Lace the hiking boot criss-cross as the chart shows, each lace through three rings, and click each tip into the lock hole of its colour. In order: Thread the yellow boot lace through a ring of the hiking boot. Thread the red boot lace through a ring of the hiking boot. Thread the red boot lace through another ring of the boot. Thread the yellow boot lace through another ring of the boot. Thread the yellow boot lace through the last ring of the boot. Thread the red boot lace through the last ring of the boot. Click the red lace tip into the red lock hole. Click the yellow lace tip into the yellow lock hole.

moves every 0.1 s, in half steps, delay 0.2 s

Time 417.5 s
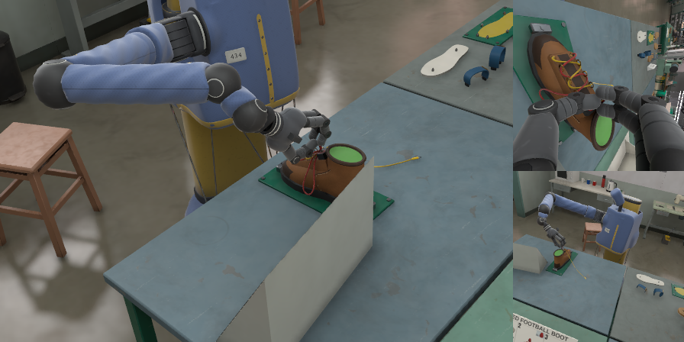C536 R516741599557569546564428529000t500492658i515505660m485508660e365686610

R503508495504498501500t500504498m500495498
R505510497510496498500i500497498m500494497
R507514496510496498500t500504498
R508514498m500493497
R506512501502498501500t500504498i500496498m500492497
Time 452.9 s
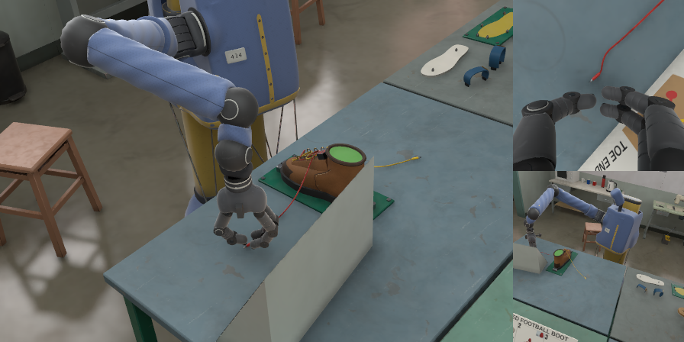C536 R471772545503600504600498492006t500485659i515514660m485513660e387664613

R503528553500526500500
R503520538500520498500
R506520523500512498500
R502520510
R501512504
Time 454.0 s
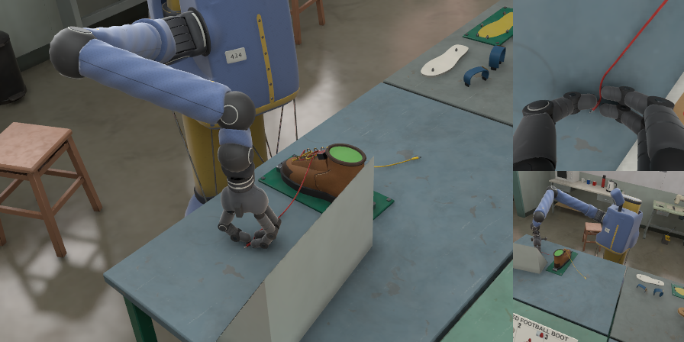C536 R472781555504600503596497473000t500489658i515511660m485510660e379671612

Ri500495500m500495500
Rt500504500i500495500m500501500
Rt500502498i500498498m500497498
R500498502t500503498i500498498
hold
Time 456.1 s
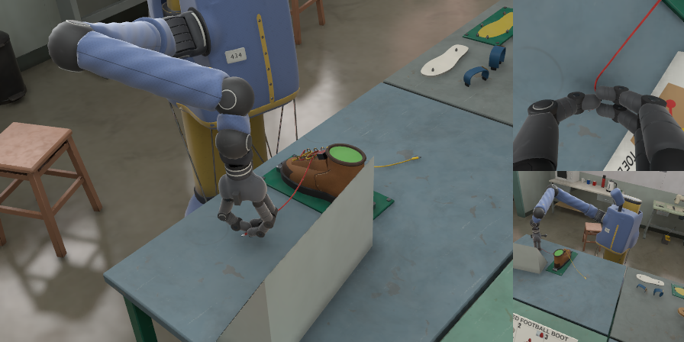C536 R471772555504600503596497473000t500492659i515505659m485507660e379667613

R524408539515482484500e492474516
R528388549516480482500e497452528
R531392550518478479500e500450527
R534400553522474474500e490472519
R537416559525470467500e479500507
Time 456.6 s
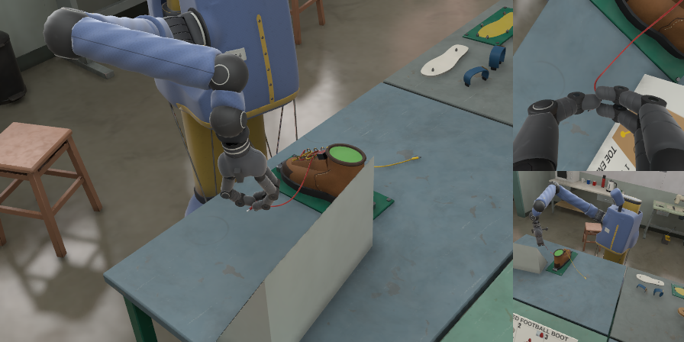C536 R477754563514598514598488484000t500492659i515505659m485507660e377661617

R540432560527466458500e468526496
R544446563529464452500e465552482
R558462568528466448500e462580470
R573476573524470449500
R579484571521474450500
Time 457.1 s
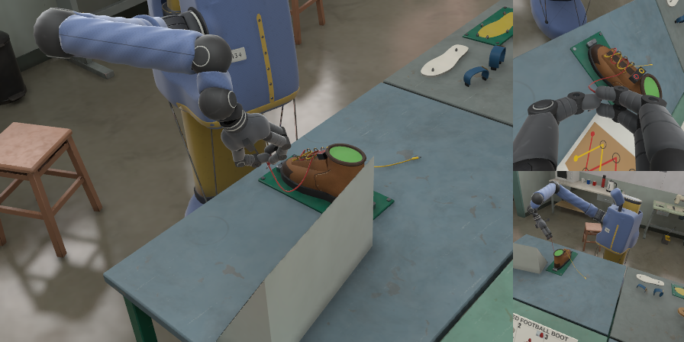C536 R490735582540579546587451508000t500492659i515505659m485507660e369665617

R578488567517478453500
R565492556515484459500
R554496544514488466500
R541506531510490475500e496566483
R529516518507496486500
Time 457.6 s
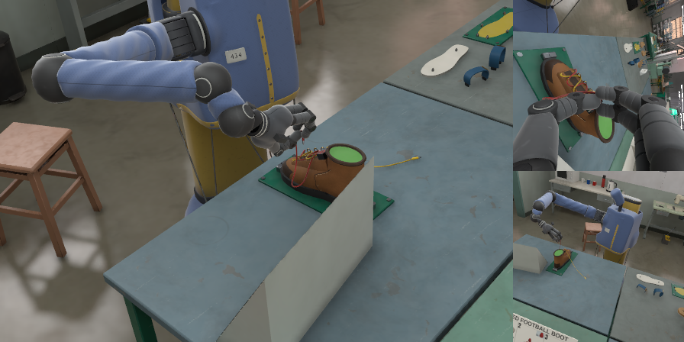C536 R509732598555554564561422513000t500492659i515504659m485507660e365690609

R523522509502500493500
R517526504
R513522501
R508514500
R506510501
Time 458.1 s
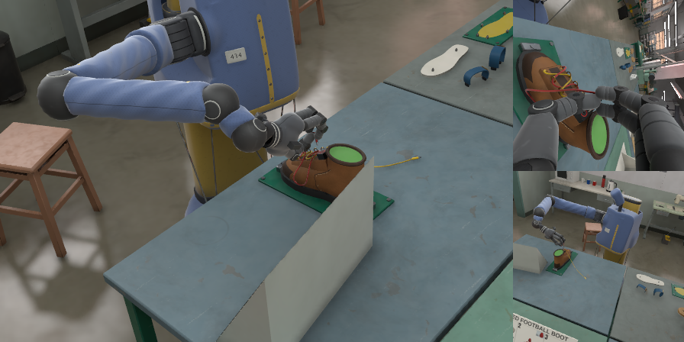C536 R515737600556549567556418513000t500492659i515504659m485507660e366696607

R508508500
R506504501
hold
hold
hold
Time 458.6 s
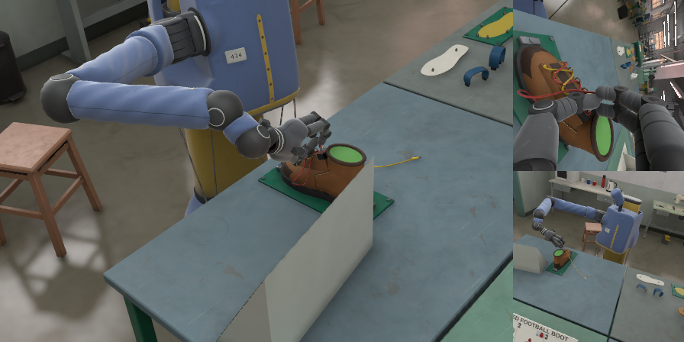C536 R516740600556548567556418512000t500492659i515504659m485507660e367698606

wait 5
R503500505
R503502505500500498500
R503502505
R503500503502500500500
R502500501506498499500
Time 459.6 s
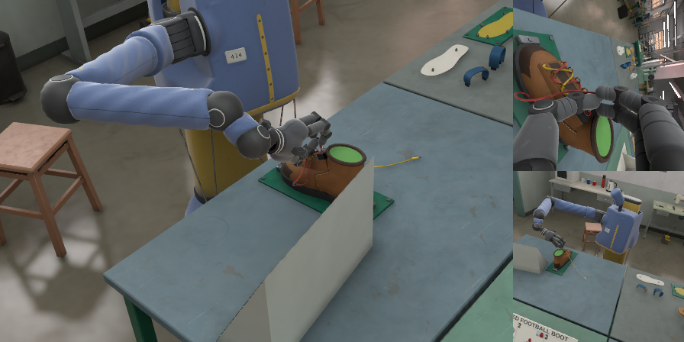C536 R517741600557548567555417512000t500492659i515504659m485507660e367698606

R502500500511496495500
R500500498517492492500
R497498497522488488500
R497498495523486486500
R497500495526486487500
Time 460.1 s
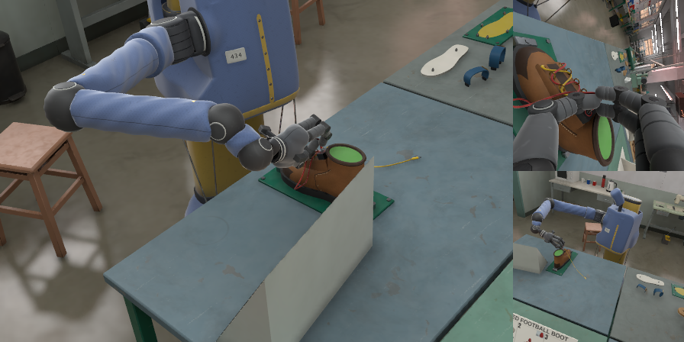C536 R516741599555536575550414505000t500491659i515504659m485507660e370705604

R497500495526488487500
R497500495524488488500
R500500498517492492500
hold
hold
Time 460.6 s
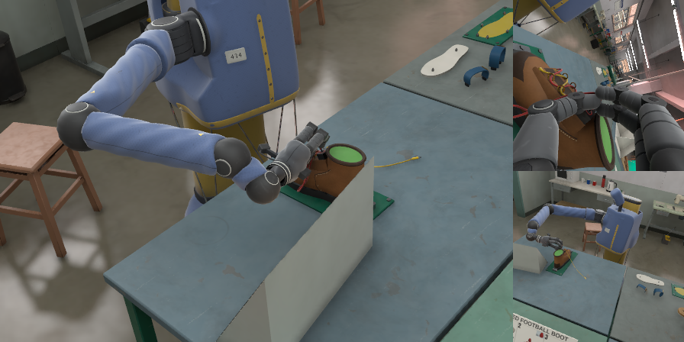C536 R515741597549514586541409492000t500492659i515504659m485507660e375717601

hold
hold
hold
hold
hold
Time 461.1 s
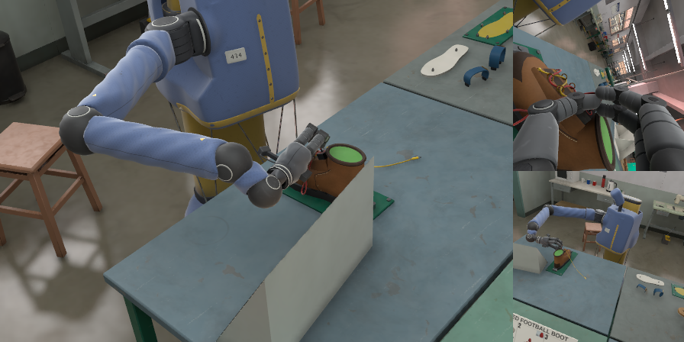C536 R515740598549514586541409491000t500492659i515504659m485507660e375718601

hold
R500498502502500501500
R502500500504498501500
R502500500506498501500
R502500501507498502500
